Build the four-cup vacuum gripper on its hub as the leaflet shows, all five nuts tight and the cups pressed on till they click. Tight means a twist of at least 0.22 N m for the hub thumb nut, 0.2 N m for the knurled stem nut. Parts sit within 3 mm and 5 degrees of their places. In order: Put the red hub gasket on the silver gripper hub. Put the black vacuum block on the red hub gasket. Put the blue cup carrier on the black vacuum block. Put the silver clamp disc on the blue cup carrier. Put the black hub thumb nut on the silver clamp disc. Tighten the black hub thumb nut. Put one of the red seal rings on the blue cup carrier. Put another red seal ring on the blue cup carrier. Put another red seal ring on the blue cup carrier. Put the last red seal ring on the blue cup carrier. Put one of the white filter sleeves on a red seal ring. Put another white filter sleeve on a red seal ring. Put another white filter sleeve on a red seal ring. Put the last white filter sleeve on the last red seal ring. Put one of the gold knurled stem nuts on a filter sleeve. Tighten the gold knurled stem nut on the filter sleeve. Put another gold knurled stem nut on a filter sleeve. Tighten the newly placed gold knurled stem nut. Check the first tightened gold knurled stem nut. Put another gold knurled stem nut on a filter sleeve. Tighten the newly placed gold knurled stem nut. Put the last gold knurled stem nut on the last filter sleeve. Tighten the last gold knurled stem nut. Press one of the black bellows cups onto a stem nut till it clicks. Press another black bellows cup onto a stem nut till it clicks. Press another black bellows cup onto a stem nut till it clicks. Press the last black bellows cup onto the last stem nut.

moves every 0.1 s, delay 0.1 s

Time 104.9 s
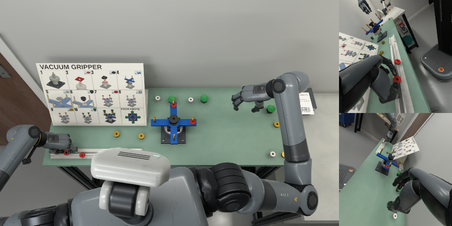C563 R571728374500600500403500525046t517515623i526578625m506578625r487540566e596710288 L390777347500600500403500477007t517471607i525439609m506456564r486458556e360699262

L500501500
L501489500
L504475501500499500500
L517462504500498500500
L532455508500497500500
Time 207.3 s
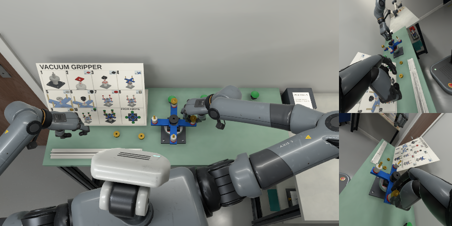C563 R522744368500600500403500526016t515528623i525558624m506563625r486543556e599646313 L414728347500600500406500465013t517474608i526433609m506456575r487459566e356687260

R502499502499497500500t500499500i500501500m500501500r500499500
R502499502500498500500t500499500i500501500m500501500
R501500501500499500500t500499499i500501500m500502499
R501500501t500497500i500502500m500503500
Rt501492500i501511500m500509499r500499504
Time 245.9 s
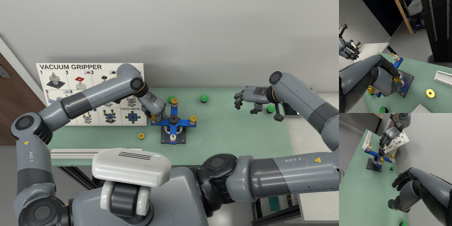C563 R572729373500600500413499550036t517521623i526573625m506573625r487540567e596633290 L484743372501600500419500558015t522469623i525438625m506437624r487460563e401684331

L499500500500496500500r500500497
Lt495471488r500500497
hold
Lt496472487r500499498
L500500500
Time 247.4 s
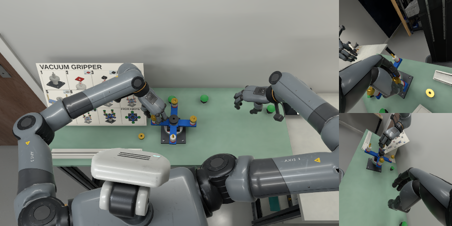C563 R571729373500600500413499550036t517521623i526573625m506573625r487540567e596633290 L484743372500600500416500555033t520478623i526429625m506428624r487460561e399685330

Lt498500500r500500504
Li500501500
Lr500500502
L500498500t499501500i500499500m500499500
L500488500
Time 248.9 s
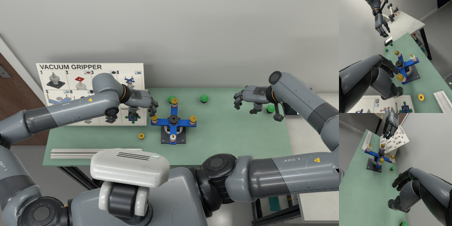C563 R571729373499600500413499550036t517521623i526573625m506573625r487540567e596633290 L474728368499600500407499462038t517480623i526426625m506426625r487460567e374672315

L493514496500458500500
L494515498500458500500
L495516499500457500500
L496517499500457501500
L497518499500457501500
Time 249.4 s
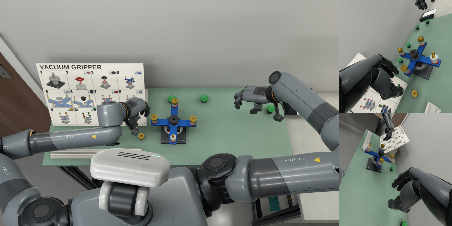C563 R571729373500600500413500550036t517521623i526573625m506573625r487540567e596633290 L471736366501600499462500408038t517480623i526426625m506426625r487460567e374686312

L497518500500457501500
L497519500500457502500
L497521500500457502500e534528514
L497523500499459502500e536527511
L497527500499462502500e535529505
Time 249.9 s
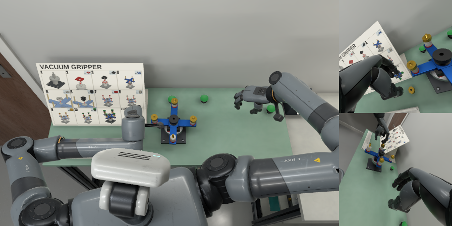C563 R571729373500600500413500550036t517521623i526573625m506573625r487540567e596633290 L469746366501600500538500408038t517480623i526426625m506426625r487460567e390702318

L498534499499467502500e531528500
L498541498500480501500e520522496
L499543498500493501500e509515494
L499534499e504509495
L499522499
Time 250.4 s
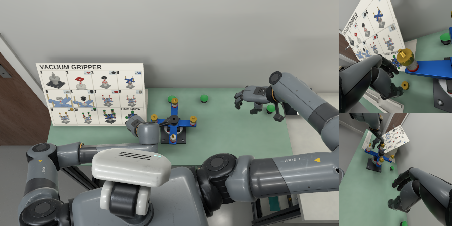C563 R571729373500600500413500550036t517521623i526573625m506573625r487540567e596633290 L468766366500600500565500424038t517480623i526426625m506426625r487460567e399712316

L500511500
hold
L500501500
hold
hold
hold
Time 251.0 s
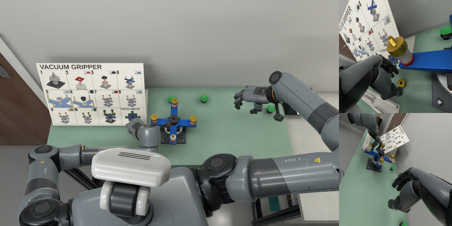C563 R571729373500600500413499550036t517521623i526573625m506573625r487540567e596633290 L468769366500600500565500424038t517480623i526426625m506426625r487460567e399713315

hold
L500508500
L500516501t500498500i500503500m500503500
L500517501t500495500i499506500m500505500
L500512500m500505500
L500507499t500496500i499506500m500505500
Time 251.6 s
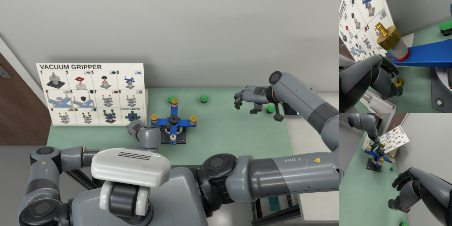C563 R571729373500600500413499550036t517521623i526573625m506573625r487540567e596633290 L468775366500600500565500424031t517477623i526430625m506430625r487460567e400715314

L500502500t500497500i499506500m500505500
Lt500497500i499506500m500505500
Lt500497500i499506500m500505500
Lt500496500m500505500
Lt501500500i500502499m500501500
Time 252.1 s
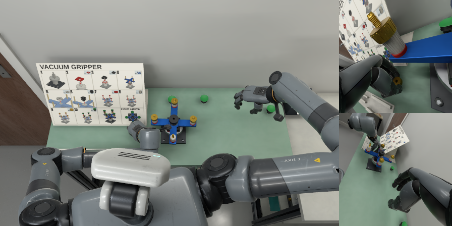C563 R571729373500600500413499550036t517521623i526573625m506573625r487540567e596633290 L468776366500600500565500424021t517474624i525437625m506437625r487460567e400715314

Lt501495499i500504499m500502499r500500499
Lt501489498i500506498m500504498r500500497
Lt501486496i499507497m500506497
Li499507498r500500497
L500498499t501486497i499508498m500507498r500500497
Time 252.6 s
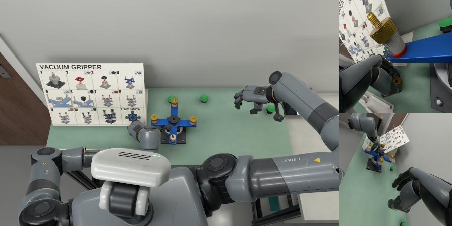C563 R571729373500600500413499550036t517521623i526573625m506573625r487540567e596633290 L468776366500600500565500424018t517473623i525438625m506438624r487460564e400715314

L500491498r500500497
L500482495500502500500i499509498r500500497e494493503
L503471486500507500500r500500497e490490503
L507461477500512500500e488488503
L515454472500517500500t502486496r500499498e490486506
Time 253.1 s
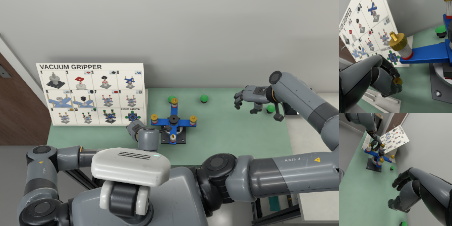C563 R571729373500600500413499550036t517521623i526573625m506573625r487540567e596633290 L470764360500600500557500418018t516473624i525439625m506438625r487460559e396711315

L522451470500522500500e496484510
L529451471500525500500e503483513
L535452474499527500500r500499499e511483517
L542456480499526500500e521484520
L545461486500524500500e528485521
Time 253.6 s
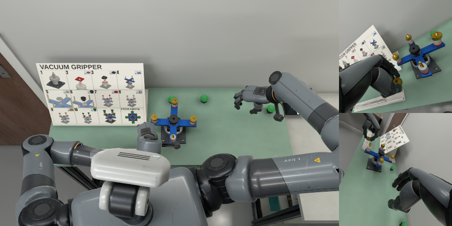C563 R571729373500600500413500550036t517521623i526573625m506573625r487540567e596633290 L487739346500600500515500401018t516473623i525439625m506438625r487458557e400702323

L543469498500520500500r500499499e528485518
L537479509500515500500e524487514
L524491517500510499500
L511501520500506499500
L503508514500503499500
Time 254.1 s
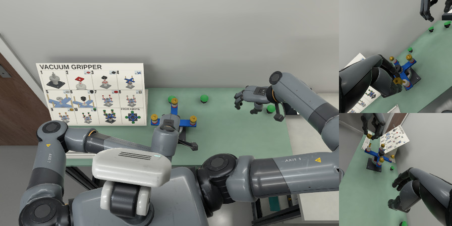C563 R572729373500600500413499550036t517521623i526573625m506573625r487540567e596633290 L504730351499600500489500401018t516473623i525439625m506438625r486457557e410696330

L499512505
L499509500
L500504500
hold
hold
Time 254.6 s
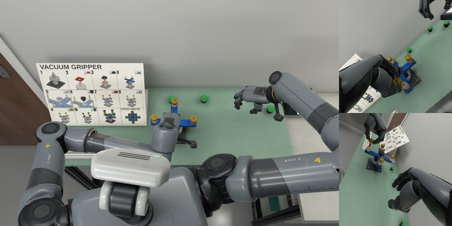C563 R571729373500600500413499550036t517521623i526573625m506573625r487540567e596633290 L504733352500600500489500401018t516473623i525439625m506438625r486457557e409697329

hold
hold
L499503500
L499507500
L500509500
L500508500
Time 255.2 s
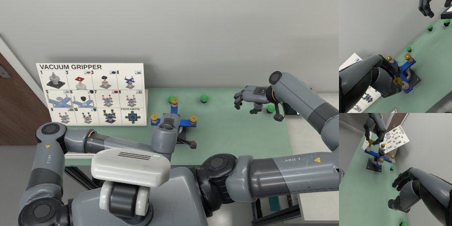C563 R571729373500600500413499550036t517521623i526573625m506573625r487540567e596633290 L503736353500600500489500401018t516473623i525439625m506438625r486457557e409698328

hold
hold
hold
L500506500
L500511500
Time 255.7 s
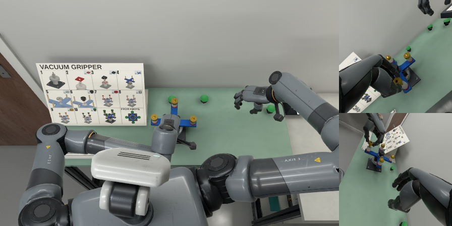C563 R571729373500600500413499550036t517521623i526573625m506573625r487540567e596633290 L503738352500600500489500401018t516473623i525439625m506438625r486457557e409699328

L500510500
L500507500t501490498i500506498m500505498
Lt500496499i500502499m500502499
Lt500501500i500499500m500499500
Li500498500m500498500
L500501500t500501500i500498500m500498500
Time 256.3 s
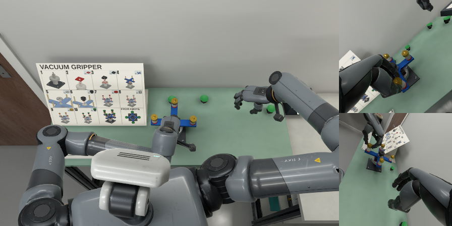C563 R571729373500600500413499550036t517521623i526573625m506573625r487540567e596633290 L503741353500600500489500401021t516475624i525438625m506437625r486457557e408700327

L500502499499499500500t500502500i500497500m500497500
L500501499500498500500t500505500i501493500m500493500r500501502
L501501499500497500500t500510500i501487500m500489500r500501505
L502501499500497500500t501506500i501490500r500501505
Lt501502500r500501506
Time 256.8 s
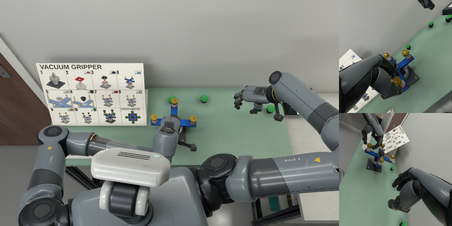C563 R571729373500600500413500550036t517521623i526573625m506573625r487540567e596633290 L504742352500600500492500400037t516482624i526428625m506428625r487458560e410701327

Lr500501505
Lt500499500r500501504
hold
L497500497r500500501
L483500487r500500501e483499496
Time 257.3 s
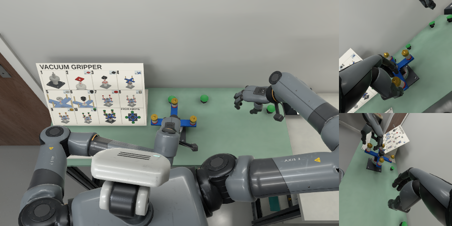C563 R571729373500600500413499550036t517521623i526573625m506573625r487540567e596633290 L504742352500600500493500400041t517482624i526425625m506425625r487460566e410701327

L472500478e473499492
L487500486i500501499
L510501497i499508499
L524500500i499508499
L530499496i499508499
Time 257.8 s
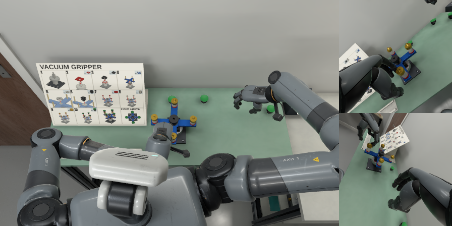C563 R570729374500600500413500549036t517521623i526573625m506573625r487540567e596633290 L499742348500600500494500400044t517482624i527419625m506425625r487460567e408702326

L530499490i499511499
L526499490i499509499m500504499
R500499497 L515500511i500501500m500509498e513495505
R499499498 L501500535i500497500m500509498e498490505
L476500533m500502500e474492499
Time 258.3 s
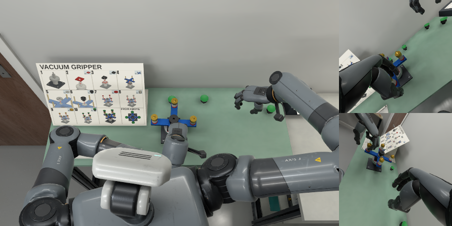C563 R572729373500600500413499550036t517521623i526573625m506573625r487540567e596633290 L510742350499600500493500400039t517482624i526429624m506425624r487460567e416701329

L456501513e456497491
L461500482m500499501e462502488
L477500463t496494499m500499500e481506490
L502500472t499498500e504506498
L519500494e519503505
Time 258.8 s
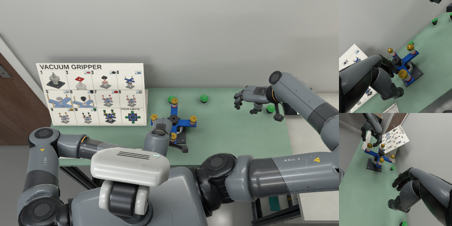C563 R571729373500600500413500550036t517521623i526573625m506573625r487540567e596633290 L495742347500600500493500400040t516482623i526426624m506425625r487460567e403702325

L527500502e525502507
L533500497i500501500e527502507
L531500490i499507500
L526499489i499506500
L515499510i500501500m500508499
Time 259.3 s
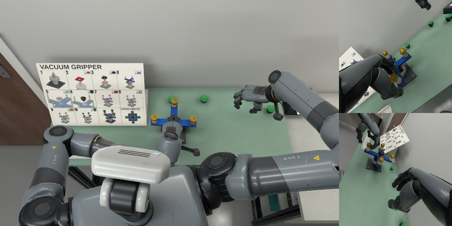C563 R572729374500600500413500550036t517521623i526573625m506573625r487540567e596633290 L508742347500600500494500400044t516482624i526425625m506418626r487460567e416703328

L500500535m500508499
L475500533m500502500e473492499
L457501513e456494492
L462500482m500499500e463502488
R497498499 L477499463t497493499e480506490
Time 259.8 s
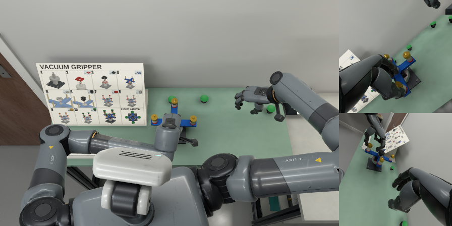C563 R572729373499600500413499550036t517521623i526573625m506573625r487540567e596633290 L499742356500600500493500400043t518485624i526425624m506426625r487460567e404701326

R498499500 L500500471t499498500e503506498
R502501500 L519500493t500499500e519503505
L527501502e526502507
R503501501 L532500497e527502507
R503500498 L530500490i499507500
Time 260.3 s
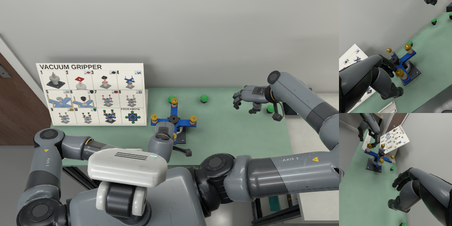C563 R571729374500600500413500549036t517521623i526573625m506573625r487540567e596633290 L502742348500600500494500400043t516481624i527419625m506425625r487460567e411702327

L525499489i499506500
L515500510i500501500m500508499
L501500534m500508498
R499500502 L476500533m500502499e474492499
L457500513e456494492
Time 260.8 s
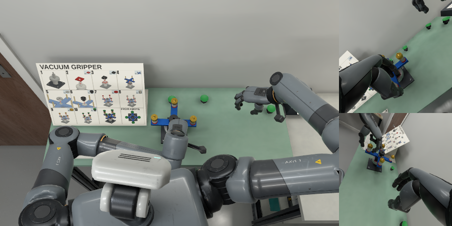C563 R572729373500600500413499550036t517521623i526573625m506573625r487540567e596633290 L509742355499600500493500400039t517481624i526425625m506426624r487460567e412701328

L461500482m500499501e463501488
R497499499 L476500463t496493499e480506490
L501500471t499498499
L519500493
L527500502t500501500
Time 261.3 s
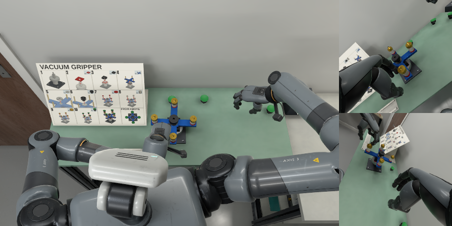C563 R570729373500600500413500550036t517521623i526573625m506573625r487540567e596633290 L496742347500600501494501400040t517481623i526425625m506425625r487460567e405703325

L532500497
R504500498 L530500489i499507500
L525499488i499506499m500502499
L515500510i500501500m500508498e513495505
L501500534m500509498e498490505
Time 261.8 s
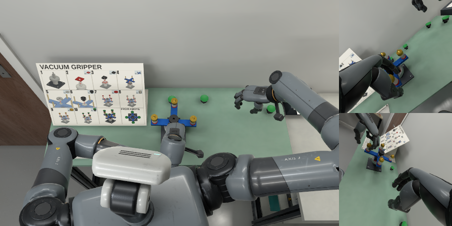C563 R572729373500600500413499550036t517521623i526573625m506573625r487540567e596633290 L510743346500600500493500400042t516482623i526426624m506421625r487460567e417703328

R498500502 L476500533m500503499e474493499
L457500513i500499500m500499500e456497491
L461500482t499499500e462502488
L477500463t497493500e480506490
L501500472t499497500
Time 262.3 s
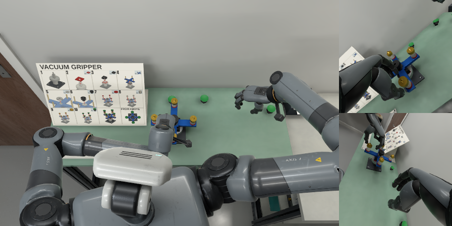C563 R571729373500600500413500550036t517521623i526573625m506573625r487540567e596633290 L496742351500600500493500400041t517483624i526425625m506425624r487460567e402702324

L519500493t500499500
L527500502
L531500496
R503500498 L529500489i499507500
L525499489i499506500
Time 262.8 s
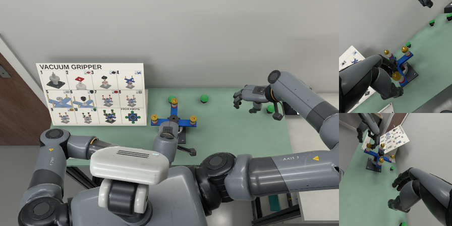C563 R571729374500600500413500549036t517521623i526573625m506573625r487540567e596633290 L505743348499600500494500400043t517481624i526423625m506420625r487460567e413704327

L515500510i500501500m500508499e512495505
L501500534m500509499e498490505
R499501502 L476500533m500503500e474493499
L457501517m500500501e457496492
R498499500 L466500504m500499500
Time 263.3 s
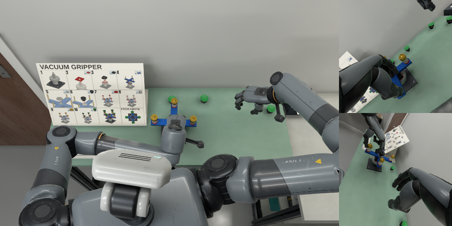C563 R572729373499600500413499550036t517521623i526573625m506573625r487540567e596633290 L505743356500600499492499400043t521486624i526425625m506426624r487460567e408702327

R497498499 L481500503m500499500
Lt498496500
L502500500t500499500
hold
R501500499
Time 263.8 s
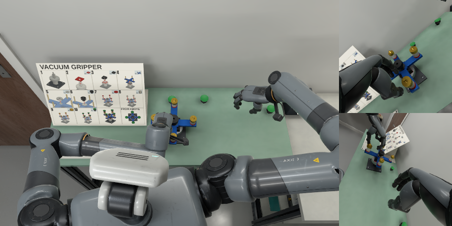C563 R571729374500600500413500550036t517521623i526573625m506573625r487540567e596633290 L497743357500600500493500400040t517481624i526425625m506425625r487460567e404701325

L500500499
L500500499
hold
hold
L503500492
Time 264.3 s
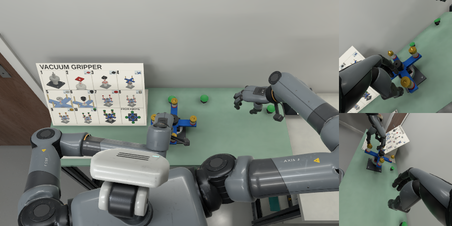C563 R571729373500600500413500550036t517521623i526573625m506573625r487540567e596633290 L498743357500600500493500400040t517481624i526425625m506425625r487460567e404701326

L506500485
L512500486
L517500492t500497500i500503500m500503500
L513499497t500495500i499505500m500505500
Lt500495500i499505500m500505500
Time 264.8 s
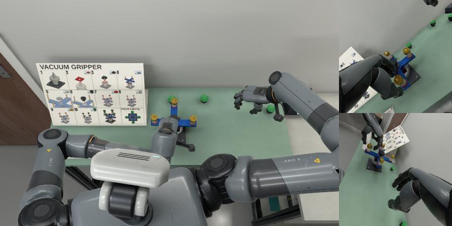C563 R571729373500600500413500550036t517521623i526573625m506573625r487540567e596633290 L504743352500600500493500400037t517480624i526427625m506427625r487460567e410703327

Lt500495500i499505500m500505500
Lt500496500i499506500m500505500
L499501499t500495500i499506500m500505500
Lt500495500i499506500m500505500
Lt500495500i499506500m500505500
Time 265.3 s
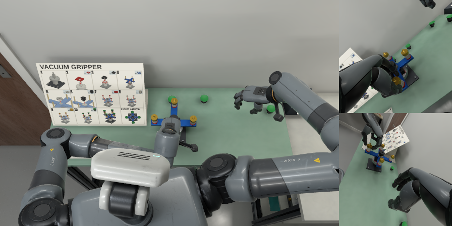C563 R571729373500600500413500550036t517521623i526573625m506573625r487540567e596633290 L504743352500600500493500400022t517473624i525435625m506434625r487460567e410703326

L500500500500503500500t500499500i500502500m500501500
L500500500500516500500t501487496i500506497m500506497r500500499
L500500499500531499500t503474490i499512495m500511494r500500497e472482500
L499500499500538499500t504465485i499517493m500516492
L499499499500540499500t502467486r500500497
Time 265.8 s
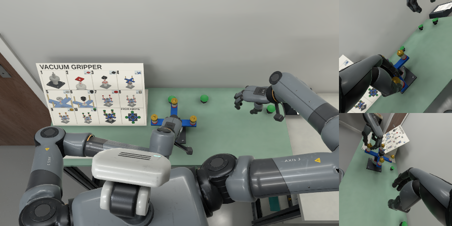C563 R571729373500600500413499550036t517521623i526573625m506573625r487540567e596633290 L504743352500600500463500407016t519470623i525439624m506436624r487460565e401697326

L499499499500540499500m500516493r500500497
L499499500500540499500r500500497e479471501
L499499500500540499500t499469486r500500497
L500499499500541499500
L500499499500541499500t496470487r500499497
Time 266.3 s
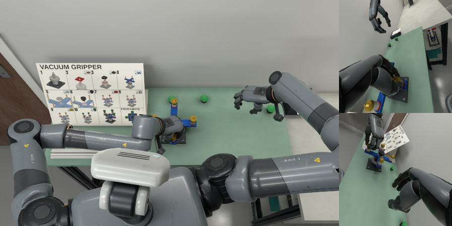C563 R571729373500600500413500550036t517521623i526573625m506573625r487540567e596633290 L503743352499600500410499456014t523468623i525439624m506437624r487460560e392682327

L500499499500539499500
L498498503501529499500t494473488i499512496m500517492r500499498
L498498506500518499500t498474488i499509497m500518493r500499498
L499498507500514500500
L498498508500513501500i499509497m500517493r500499499
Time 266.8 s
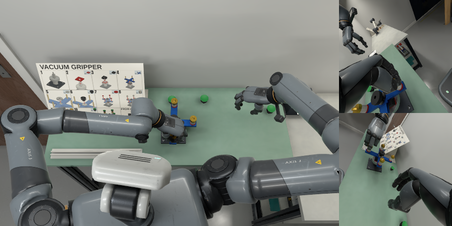C563 R572729372500600501413499550036t517521623i526573625m506573625r487540567e596633290 L504743349501600500400501509000t523457620i524448622m506438624r487458557e396673331

L498498508501512500500t498478489i499511496m500518492
L499498508501513500500t498478489
L498499508501522500500t497477488i499513494m500518492
L497499508501533500500i499514494
L497499509500538500500i499515493
